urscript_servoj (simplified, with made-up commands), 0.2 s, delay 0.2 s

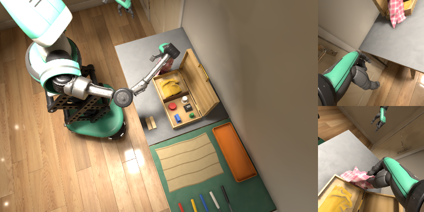R joints 80 35 -52 70 96 -87 -63, 596 -157 209, 11 0 -99, -2 100 0, 0, tips 12 39 124, 24 46 124, 5 52 125, -10 43 56, -22 42 51. L joints 73 82 -66 114 90 -54 -6, 489 291 157, 0 0 -100, -82 58 0, 47, tips 15 -4 124, 15 -89 126, 6 -43 74, -10 -40 66, -22 -39 59. Torso joints 230. Base. Camera 311 -826 1230, 13 35 -93, 94 -34 0
right: servoj([1.3972, 0.6156, -0.9035, 1.2162, 1.6804, -1.5244, -1.1054])
right: rq_move(255)
right: set_thumb([0.012, 0.039, 0.124])
right: set_index([0.024, 0.046, 0.124])
right: set_middle([0.005, 0.052, 0.125])
right: set_ring([-0.010, 0.043, 0.056])
right: set_little([-0.022, 0.042, 0.051])
left: servoj([1.2758, 1.4361, -1.1510, 1.9847, 1.5759, -0.9353, -0.0977])
left: rq_move(129)
left: set_thumb([0.015, -0.004, 0.124])
left: set_index([0.015, -0.089, 0.126])
left: set_middle([0.006, -0.043, 0.074])
left: set_ring([-0.010, -0.040, 0.066])
left: set_little([-0.022, -0.039, 0.059])
set_torso([0.230])
set_base([0.000, 0.000, 0.0000])

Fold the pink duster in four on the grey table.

right: servoj([1.2869, 0.7702, -0.8281, 1.2081, 1.6960, -1.4994, -1.3336])
right: rq_move(254)
right: set_thumb([0.019, 0.073, 0.106])
right: set_index([0.017, 0.030, 0.116])
right: set_middle([0.005, 0.036, 0.116])
right: set_ring([-0.011, 0.043, 0.056])
left: set_thumb([0.015, -0.004, 0.125])
left: set_index([0.015, -0.090, 0.126])
left: set_middle([0.006, -0.043, 0.075])
left: set_ring([-0.010, -0.040, 0.067])
left: set_little([-0.021, -0.039, 0.059])
set_base([0.000, 0.000, 0.0001])
